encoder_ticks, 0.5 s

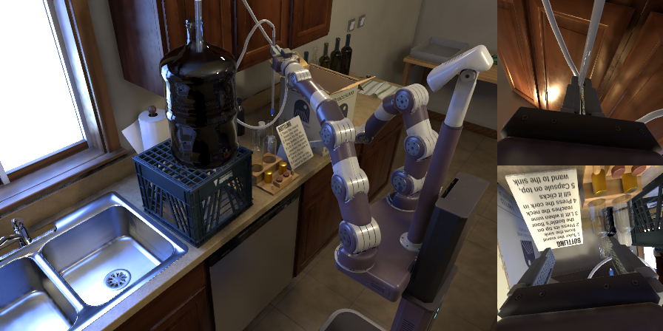R joints 17 -3 23 131 -37 -41 19, 493 -227 1117, 90 14 -40, -15 99 1, 94. L joints -27 33 -8 56 2 0 -2, 656 -112 1509, 88 -44 17, 45 89 0, 9. Torso joints 708. Base. Camera -273 1071 2012, 55 -61 -57, -74 -67 -1
2239,2008,2315,3535,1623,1582,2269,94,1743,2424,1952,2683,2070,2046,2028,9,708,0,0,2048

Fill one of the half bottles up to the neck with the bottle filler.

2275,2064,2303,3502,1397,1450,2334,94,1742,2500,1947,2611,2075,2045,2023,0,708,0,0,2048
